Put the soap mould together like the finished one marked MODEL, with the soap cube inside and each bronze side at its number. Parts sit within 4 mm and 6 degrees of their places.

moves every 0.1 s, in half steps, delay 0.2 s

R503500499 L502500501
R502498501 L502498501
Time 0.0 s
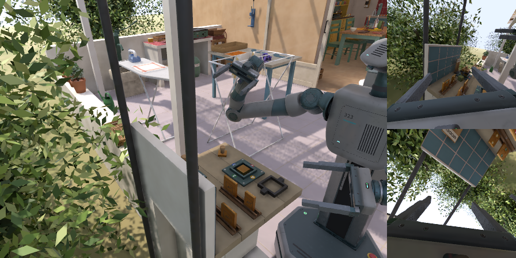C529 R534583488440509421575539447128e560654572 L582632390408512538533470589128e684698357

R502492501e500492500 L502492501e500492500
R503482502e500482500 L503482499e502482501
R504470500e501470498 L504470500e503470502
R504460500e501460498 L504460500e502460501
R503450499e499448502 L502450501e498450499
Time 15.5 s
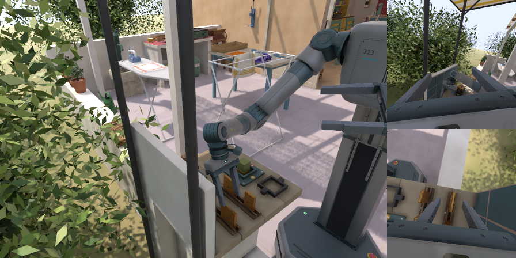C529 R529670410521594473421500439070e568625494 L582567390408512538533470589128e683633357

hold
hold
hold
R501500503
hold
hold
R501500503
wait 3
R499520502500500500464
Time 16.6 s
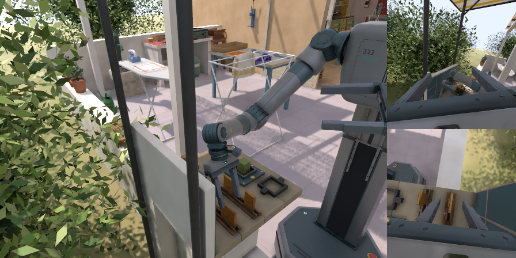C529 R529670409520594472419500441070e568625492 L582567390408512538533470589128e683633357

R499538502
R502554501
R502554501
R502548501
R502538501
R502524501
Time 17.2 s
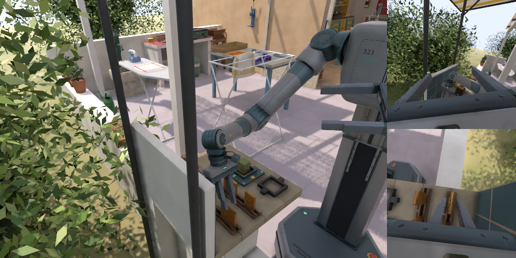C529 R529678409521594473419500441034e569626492 L582567390408512538533470589128e683633357

hold
hold
hold
R502500501500500500466
hold
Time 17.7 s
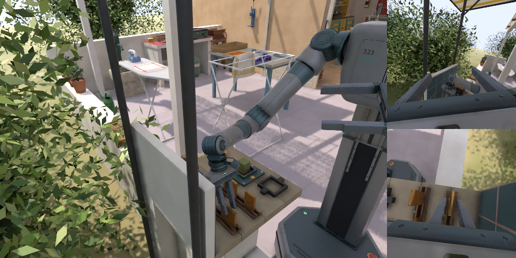C529 R529682409520594473419500441034e570627492 L582567390408512538533470589128e683633357

hold
R502500501
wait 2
R502472501
R503444504500496500500e492490498
R509414517500480500500e476478505
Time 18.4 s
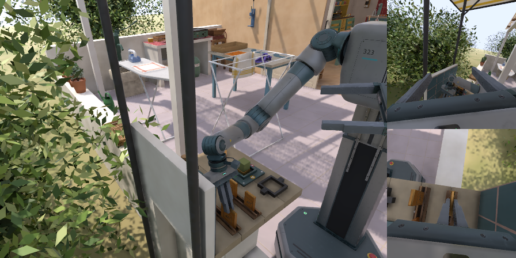C529 R529682409521594473419500441011e570627492 L582567390408512538533470589128e683633357

R515400536498458499500e453456527
R522414556498436499500e433438550
R525434571498422499500e427424562
R528452577500416500500e428418563
R529456580500412500500e433414559
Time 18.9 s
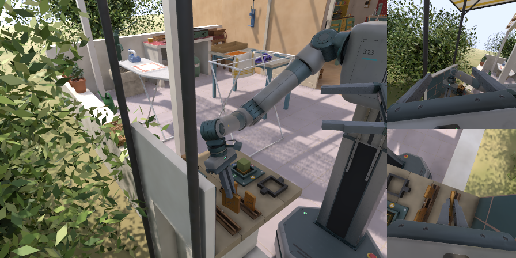C529 R532665417528594480443500418011e560618499 L582567390408512538533470589128e683633357

R528456582500412500500e437410552
R526456581501412498500e444408547
R523456582501412498500e449404543
R523458582501412498500e454402538
R523462582501412498500e459402537
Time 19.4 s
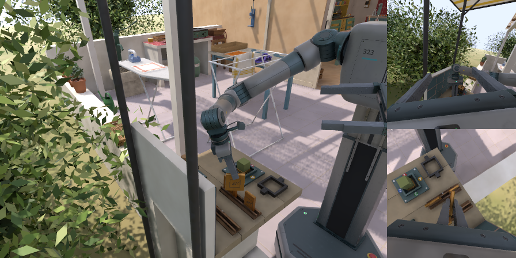C529 R538657431534594500498500400011e549603509 L582567390408512538533470589128e684633357

R522466581499412497500e465408533
R520472580499412497500e475426532
R520476580501410498500e481434531
R521484578501410498500e487450532
R519488577501412498500e489450533
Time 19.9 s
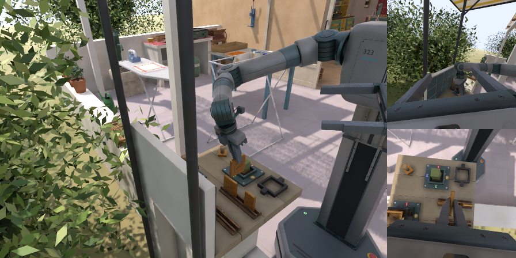C529 R542650448527594521560500420011e541584517 L582567390408512538533470589128e683633357

R518496574501412498500e491454536
R517502573501412498500e495464538
R518510571501412498500e500482541
R519516570501414498500e503492548
R519524570501414498500e507498550
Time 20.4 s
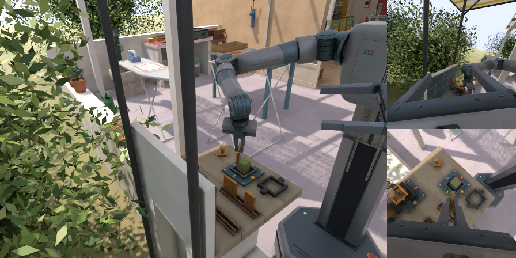C529 R547650466506594534598501482011e539573527 L582567390408512538533470589128e683633357

R518530567501414498500e508500555
R518534563501420498500e510502556
R517536555501428498500
R515530543503444499500
R511522529503462499500
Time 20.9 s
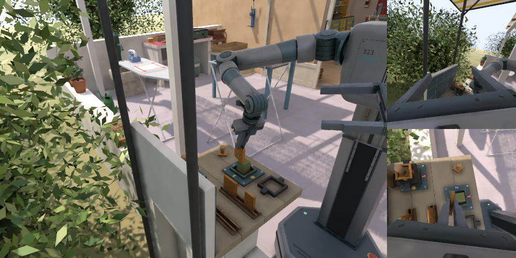C529 R550656479486594532592500539011e541573537 L582567390408512538533470589128e683633357

R506510515501480498500
R503502506500492500500
hold
hold
hold
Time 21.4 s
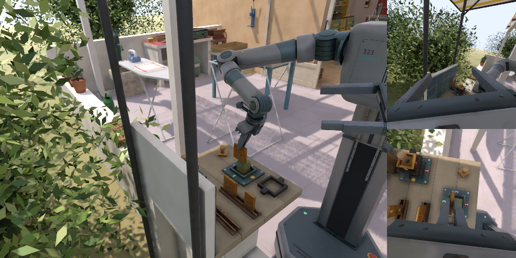C529 R551660484480594528581500558011e542574543 L582567390408512538533470589128e683633357

hold
R503498499
hold
R504498497
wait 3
R501518498
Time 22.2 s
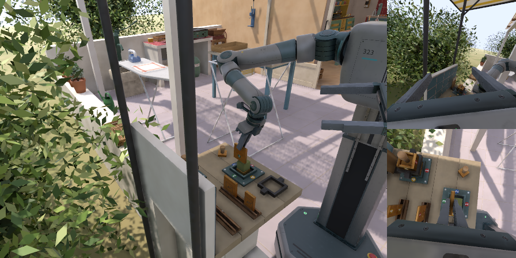C529 R551661484480594528581500558011e542574543 L582567390408512538533470589128e683633357

R499540497499498502500
R500560500
R502566501
R503560502
R504548500
R504536500
